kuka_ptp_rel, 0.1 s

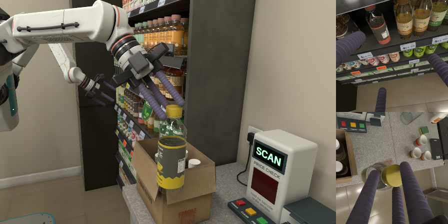R joints 155 47 -22 40 137 60 72, 574 -929 387, 47 -47 -75, 53 -53 66, 41. L joints 150 9 40 125 -104 -56 139, 624 30 211, 82 0 -58, 0 -100 -1, 116. Torso joints 734. Camera 349 -1396 523, 41 87 -27, 91 -42 3

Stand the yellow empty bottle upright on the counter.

R: PTP_REL {A1 -0.93, A2 1.15, A3 0.40, A4 0.82, A5 0.33, A6 -2.36, A7 0.81}
R: GRIP(1.8)
L: PTP_REL {A1 -3.44, A2 -0.92, A3 -1.64, A4 0.47, A5 -6.33, A6 -5.35, A7 7.81}
